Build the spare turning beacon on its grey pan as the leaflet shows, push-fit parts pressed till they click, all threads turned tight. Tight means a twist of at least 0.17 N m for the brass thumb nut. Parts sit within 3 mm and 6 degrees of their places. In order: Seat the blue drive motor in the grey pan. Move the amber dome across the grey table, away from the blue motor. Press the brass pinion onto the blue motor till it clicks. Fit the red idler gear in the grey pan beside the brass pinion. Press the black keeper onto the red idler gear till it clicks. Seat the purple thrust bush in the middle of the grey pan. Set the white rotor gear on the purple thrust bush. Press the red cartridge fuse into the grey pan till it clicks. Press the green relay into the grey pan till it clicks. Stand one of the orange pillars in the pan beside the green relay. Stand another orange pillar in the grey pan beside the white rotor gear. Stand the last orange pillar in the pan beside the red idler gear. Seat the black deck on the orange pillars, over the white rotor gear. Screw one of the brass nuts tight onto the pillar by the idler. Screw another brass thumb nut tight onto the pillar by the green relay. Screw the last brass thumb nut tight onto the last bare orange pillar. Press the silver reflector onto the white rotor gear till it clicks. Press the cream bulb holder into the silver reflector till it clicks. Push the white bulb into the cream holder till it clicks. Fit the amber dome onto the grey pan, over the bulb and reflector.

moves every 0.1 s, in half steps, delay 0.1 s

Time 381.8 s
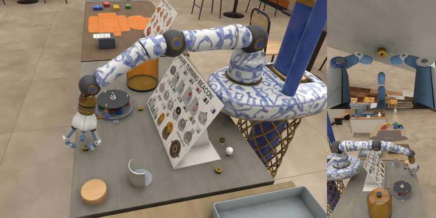C537 R426677422477596482516486402044t500469633i526515632m474515632e511592465

R500512500
R500512500
R500510500
R500510500
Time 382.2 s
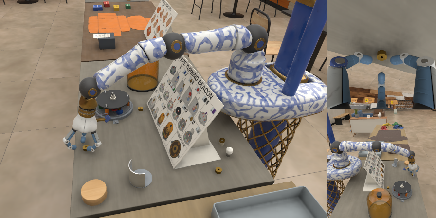C537 R426679422477596482516486402044t500469633i526515632m474515632e511594465

R500510500
R500510500
R500510500
hold
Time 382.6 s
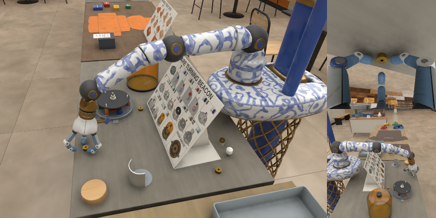C537 R426682422477596482516486402044t500469633i526515632m474515632e511596464

R500504500
R500504500
hold
R500500500
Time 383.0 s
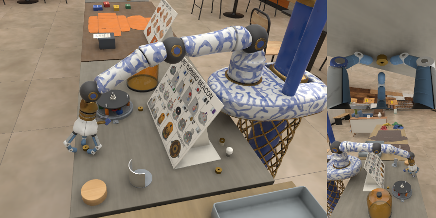C537 R426683422477596482516486402044t500470632i526515632m474515632e511598464

Rt500500501
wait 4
Rt500505500i497498500m504498500
Rt500511500i492495500m509495500
Rt500511500i490494500m510494500
R500498500498498499500t500500499i498499499m502499499
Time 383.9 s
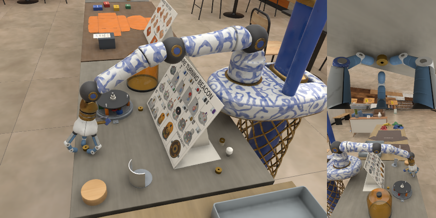C537 R426683422477596482516486402035t500475632i523513632m478513633e511598464

Rt500501498i497498497m503498497
Ri498498498
R502500501500498500500i497498499m503498499
R502502501t500502500
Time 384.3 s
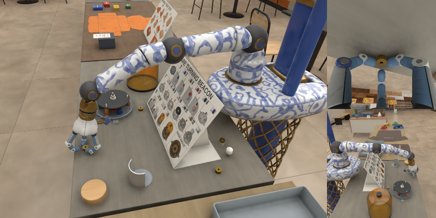C537 R426683422478596481517485403024t500479631i518511631m484510630e511597465

R500502500i497498499
Rt500503500i497497499m501499500
R500502500500498500500m501499500
hold
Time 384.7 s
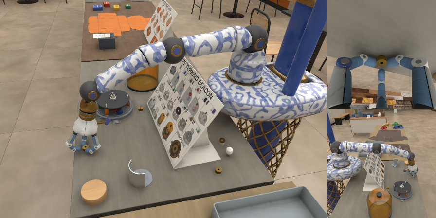C537 R426683422478596481517485403022t500480631i517511631m485509630e511598465

hold
hold
R500494500t500503499i497495498m501500499
R501482503m501499499
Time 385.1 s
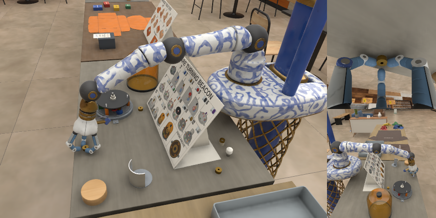C537 R426683422478596481518485403021t500480632i517512631m486508630e511598465

R507464511t500505498i496495497m502499499
R515456523
R525468535
R530486545
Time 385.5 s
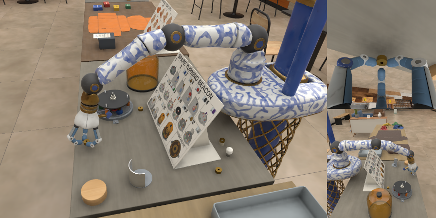C537 R429675427477596481518485403020t500480632i517512632m488507629e510582470

R532502551
R533512549
R525522537
R516528525i496493497
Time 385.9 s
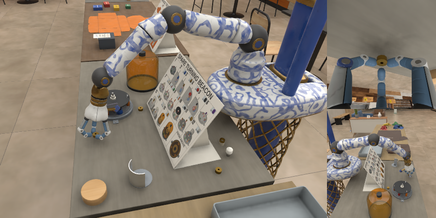C537 R435677436477596481518485403020t500480632i517512632m488507629e511574477

R508522514
R502512505
R502506501
hold
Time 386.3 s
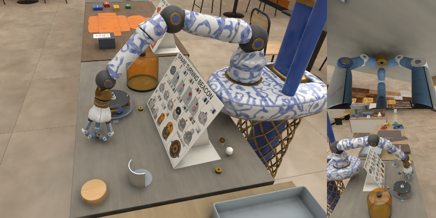C537 R437681438478596481518485403020t500480633i517511632m488507629e510574479

hold
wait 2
R501502498
R501504498
R500504500
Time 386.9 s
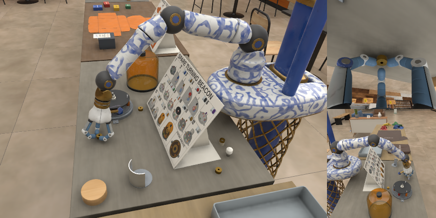C537 R437682438478596481518485403020t500480633i517511632m488507629e510575479

R502504501
R502504501
R500504500
hold
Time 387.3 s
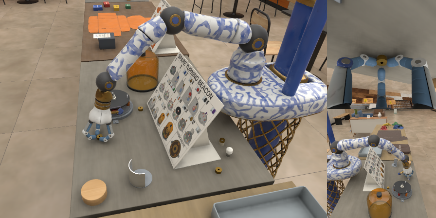C537 R437683438478596481518485403020t500480633i517512632m488507629e510575479

R500500500
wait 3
Ri497493497
hold
Rt500504498i496495498
Rt500502499i498497499
R500500500500498500500t500499500i500501500
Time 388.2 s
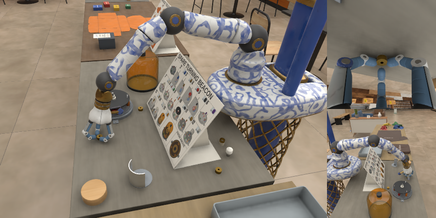C537 R437683438478596481518485403020t500480632i517512632m488507629e510576479

Ri501501500m499501500
Rt500498500i502501500m498501500
R500500500501498503500t500497500i503501500m497502500
Rt500496500i504502500m496502500
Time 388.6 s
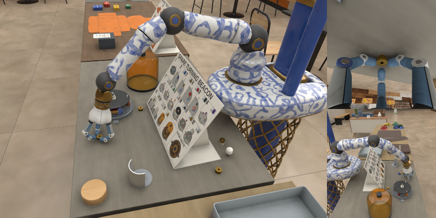C537 R437683438478596481519485403022t500479633i518513632m487508629e510576479

Rt500492500i508504500m490506502
Rt500493500i506502500m490506503
R500490500501498498500
R500478500m496502501
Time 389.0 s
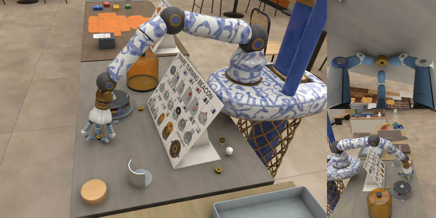C537 R437683438477596481520486403038t500472633i524516632m479512631e510575479

R501470503504488500500m498501501
R501466503511470500500
R504468501516456497500
R504474501518448496500
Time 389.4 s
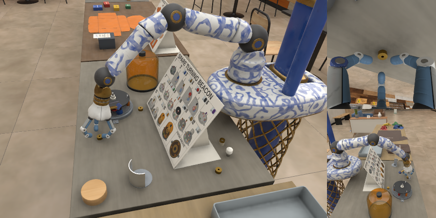C537 R437677438480596483531490405043t500470633i526515632m475515632e511573479

R503478503518444496500
R504478501517444496500
R504480501517444494500
R504482501515444493500
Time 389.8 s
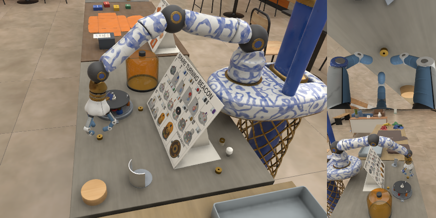C537 R438672439488599490565500424043t500470633i526515632m475515633e510574479

R504490501514444492500
R503500503512446492500
R501516503507456492500
R502534501506472496500
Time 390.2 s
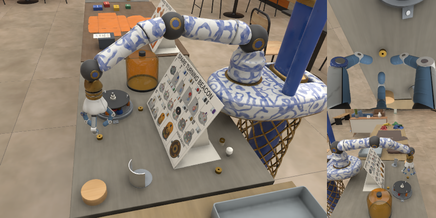C537 R439669440497600497591502458043t500470633i526515632m475515633e510580475

R502534501503486497500
R500522500
R500508500
hold
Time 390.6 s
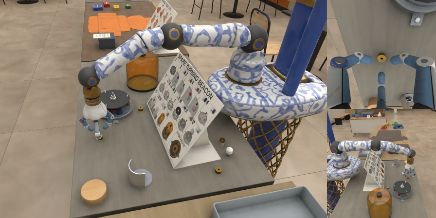C537 R439676440500600500596500471043t500470633i526515632m475515633e509588472

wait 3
R500500500
hold
hold
Rt500502500i500499500m501499500
R500502500i499499500
R501508503t500504499i496497498m504498498
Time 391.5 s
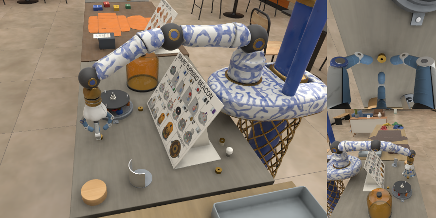C537 R439676440500600500595500470043t500470633i526515632m475515633e509588472

R501510503t500502500i498499500m502499500
R501510503i499499500m502499500
R500510500t500499501i501500501m499500501
R500512500t500501500i499499500m501499500
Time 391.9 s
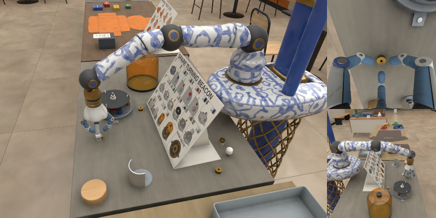C537 R439678440500600500595500470037t500473632i523514632m477513632e509589473

R500512500m500500501
R500512500t500501500i499500500
R500510500m500501500
R500510500
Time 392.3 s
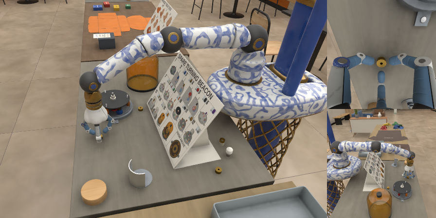C537 R439681440500600500595500470036t500474632i523513632m477513633e509591472

R500510500
R500510500
R500508500
R502506501
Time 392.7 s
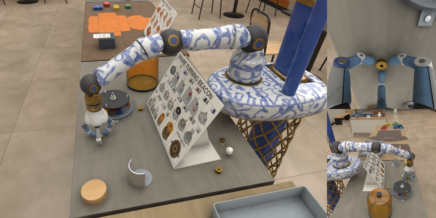C537 R439683440500600500595500470036t500474633i523513632m478513633e509593472

R502504501
R499504502
hold
R500504500t500499500
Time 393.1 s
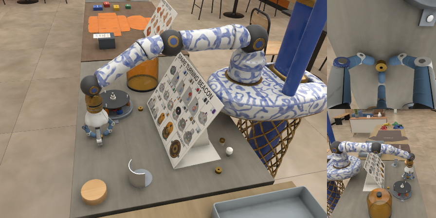C537 R439684440500600500595500470036t500474633i523513632m478513633e509594471

hold
R500500500
Ri500500501m499500501
Rt500499501
hold
Rt500499501m499500500
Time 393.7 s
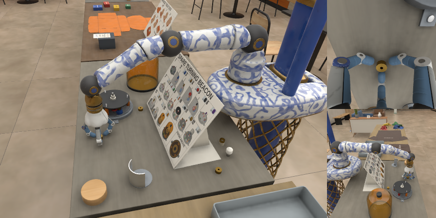C537 R439684440500600500595500470037t500474633i523513633m477513633e509594471

hold
Rt500502500i498499500m502498500
R500500500500498500500t500505500i496498500m504497500
Rm504498500
Rt500504500i496498500m505498500
R502502501500498500500t500503500i496497500m505498500
Rt500503500i496497500m504498500
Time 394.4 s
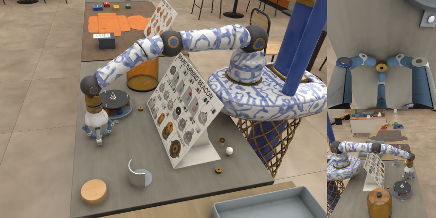C537 R439684440500600500596500471027t500478632i519511632m481511633e509594471

Rt500503500i496498500m504497500
Rt500503500i496498500m504497500
R500502500500498500500t500499500i499499499m502499499
Rt500501498i496498497m504498497
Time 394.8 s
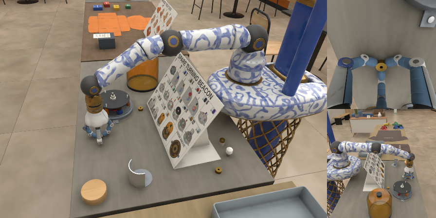C537 R440684440500600500596500472020t500481633i515509633m485509633e509594472

Rt500502498
hold
R500500500
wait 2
R499490502i496498498m504498498
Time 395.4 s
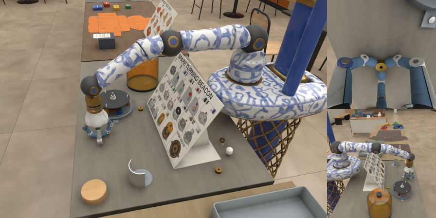C537 R440684440500600500596500473019t500481632i515508632m485508632e509594472

R500478504500498500500
R501462520500492500500
R502450539500484500500
R505444562500474500500
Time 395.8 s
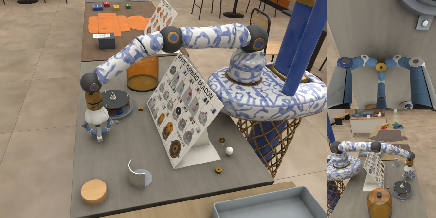C537 R440680442500600500597500475019t500481632i515508632m485508632e509589474

R505442577500468500500
R506442581500466500500
R505444583498466499500
R506448579499468497500i496497498
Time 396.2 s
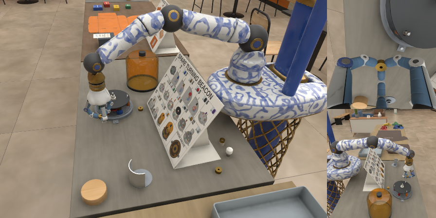C537 R441668457499600500600501497019t500481632i515508632m485508632e510574487

R505456572501470498500
R503478555500478500500
R502500535500486500500
R502510518
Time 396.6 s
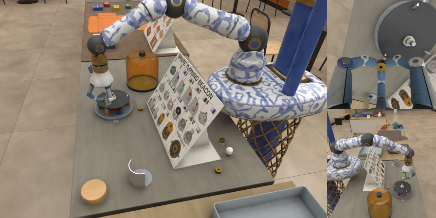C537 R442659472500600500598501518019t500481632i515508632m485508632e512566499

R500510506501498498500
hold
R500502500
hold
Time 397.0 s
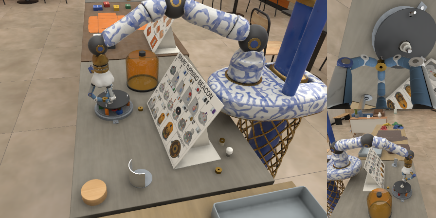C537 R442661475501600500598500522019t500481632i515508632m485508632e512567500

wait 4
R500502500
R502506501
R502508501
R502510501
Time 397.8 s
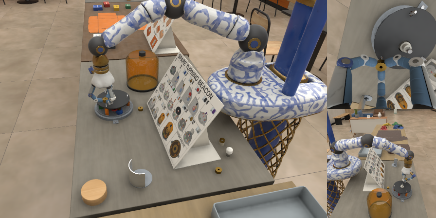C537 R442662475501600500598499521019t500481632i515508632m485508632e512568500

R502510501
R502510501
R500508500
R501506498
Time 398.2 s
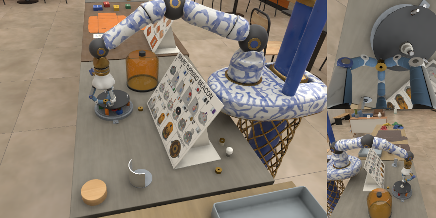C537 R442664475500600500598500521019t500481632i515508632m485508632e512569500

R500504500
R500504500
R500504500
R500504500
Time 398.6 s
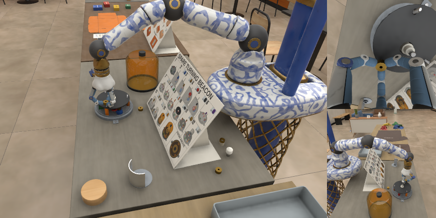C537 R442666475501600500598499521019t500481632i515508632m485508632e512569500

R502504501
R500506500
R500508500
R500506500
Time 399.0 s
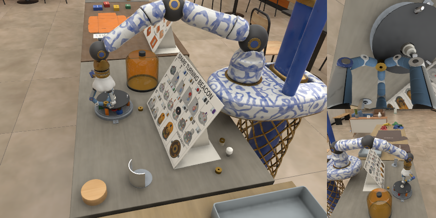C537 R442667475501600500598499521019t500481632i515508632m485508632e511570500

R500504500
R500502500
R500502500
R500504500
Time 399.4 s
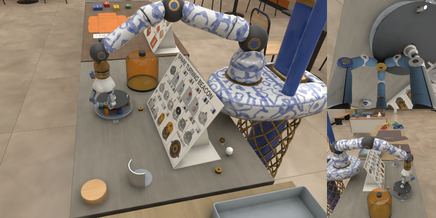C537 R442668475500600500598500522019t500481632i515508632m485508632e511571500

hold
R502502501
R502504501
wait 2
R500502500500546500500t500504498i494498497m505497497
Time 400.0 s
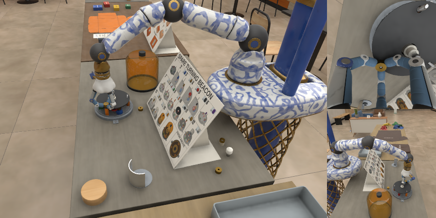C537 R442669475500600500598500522019t500481632i515507632m485508632e511571500

R499500502500592500500t500506497i491496495m508495495
R499500502503610499500t500507497i490496494
R499500502503610499500m509495494
R502500501500610500500i491495494
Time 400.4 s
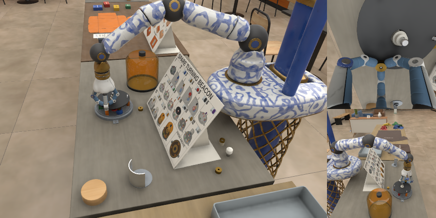C537 R442669474500600500587500450018t500482631i514508631m485508632e511569495

R502500501500610500500
R501500503501610498500
R501500503501610498500
R503500503501610498500
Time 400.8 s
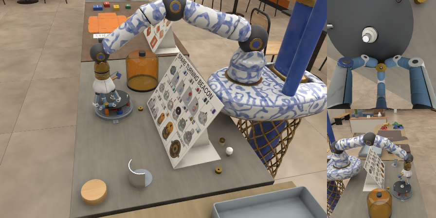C537 R442669474500600500532500405018t500482632i514508631m485508632e512567492

R503500503501610498500
R503500503501610498500
R504500501500610500500
R504500501500610500500
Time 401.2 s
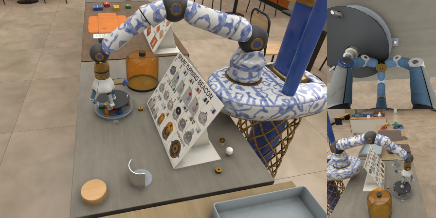C537 R442669475500600500453500412018t500483631i514509632m485508632e512566487

R504500501501610498500
R504500501501610498500
R503500503501610498500
R503500503501610498500
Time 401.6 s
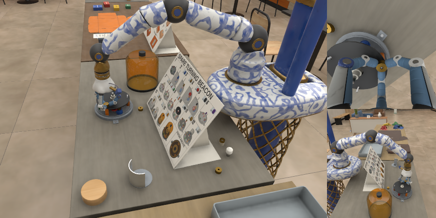C537 R442669475500600500403500475018t500483631i514509632m485509632e513566482

R502500501503610499500
R502500501502610501500
R502500501500610500500
R502500501500610500500
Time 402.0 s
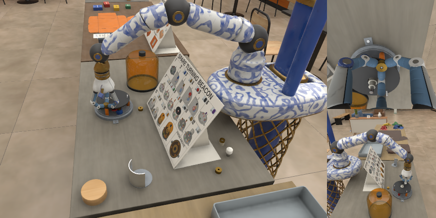C537 R442669475500600500415500553017t500483631i515508632m486508632e513566476

R501500503502610501500
R502500501503610499500
R502500501501610498500
R501500503500610500500
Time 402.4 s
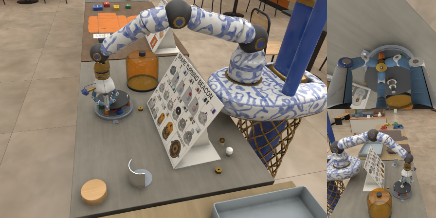C537 R442669475500600500482500598018t500482632i515508632m486508632e514567471

R501500503502610501500
R501500503503610499500
R499500502501610498500
R499500502500610500500
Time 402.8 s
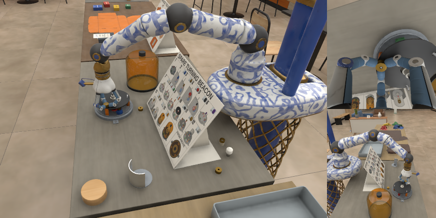C537 R442669474500600500560500580018t500482632i514508631m485507632e514569466

R499500502502610501500i491494494m510496494
R499500502503610499500
R499500504500602500500
R500500504500564500500
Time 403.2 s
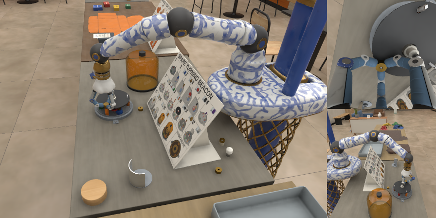C537 R442669474500600500599500512018t500482632i514508631m486508632e515571462

R500500504500524500500
hold
hold
R500500500500500500500
hold
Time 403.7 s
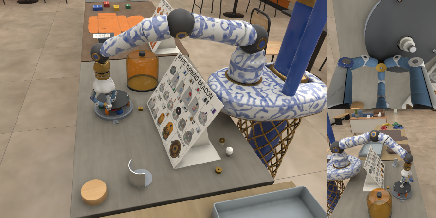C537 R442669474500600500600500492018t500482632i514508631m486508632e515572461

hold
hold
R500500500500500500500
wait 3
R499500502500498500500t500504497i494496496m507497496
R500500504500496500500t500501499i498499499m502499499
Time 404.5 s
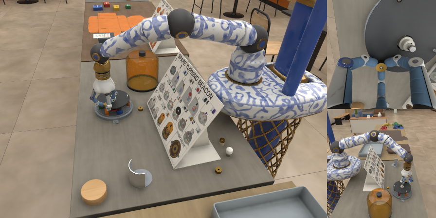C537 R442669474499600500600501492018t500482632i515508631m486508632e516572461

Rt500499500i501500500m499500500
Rt500499500i501501500m499501500
R499500504501498498500t500498500i502501500m499501500
R499500502501490498500t500497500i502501500m499501500
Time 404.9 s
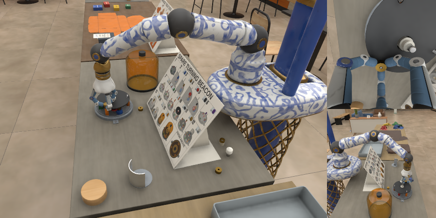C537 R442669474499600500600501494021t500480632i516508632m484509632e516572461

R499500502500456500500t500494500i505503500m495503500
R502500501497416501500t500496500i505503500m494504499
R502500501498396499500i504503501m495504500
R501502503500390500500t500499501i506502502m498502501
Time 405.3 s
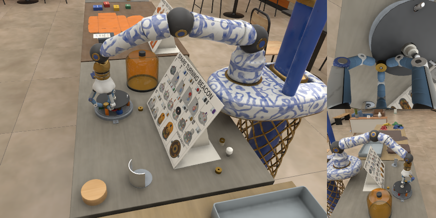C537 R442668474500600500597500526029t500475632i517511631m479511632e515571462

R498498499497390501500i503501501m500500501
R501498498497390501500
R500500500500390500500i500501500
R500500500500388500500i499500500
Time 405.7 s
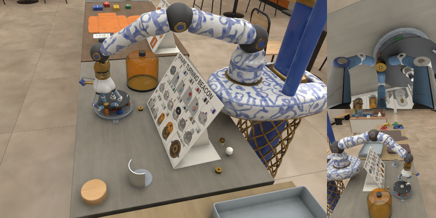C537 R442669475500600500547500588035t500474633i523513633m478513633e514569467

R500498500500390500500
R500498500498390499500
R500500500498390499500
R500500500499390502500
